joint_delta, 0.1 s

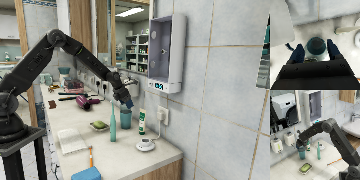R joints -55 35 96 -9 22 -163, 369 418 149, 31 33 -89, 71 -70 -2, 69. Camera 636 -478 453, -23 95 -23, 97 24 2

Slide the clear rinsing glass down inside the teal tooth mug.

R498522486486513511490
